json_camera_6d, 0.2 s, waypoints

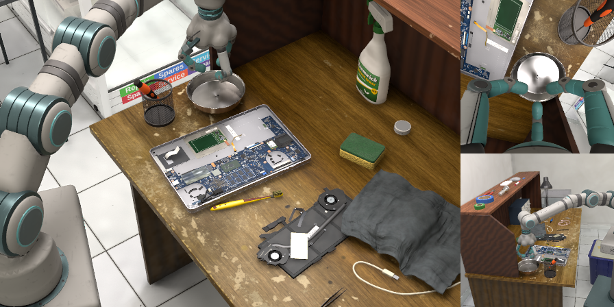R -42 -212 1965, 3 70 72, -45 -63 63, 39, tips 0 -30 161, 25 15 161, -25 15 161. Camera 1361, -3 -70 -71
{"arm": {"position": [-0.042, -0.212, 1.965], "rotation": [-0.892, 0.342, -0.295, -0.450, -0.631, 0.632], "gripper": 0.039, "thumb": [0.000, -0.030, 0.161], "index": [0.025, 0.015, 0.161], "middle": [-0.025, 0.015, 0.161]}}

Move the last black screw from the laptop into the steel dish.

{"arm": {"position": [-0.044, -0.216, 1.959], "rotation": [-0.892, 0.338, -0.298, -0.450, -0.628, 0.634], "gripper": 0.040, "thumb": [0.000, -0.030, 0.161], "index": [0.026, 0.015, 0.161], "middle": [-0.025, 0.015, 0.161]}}
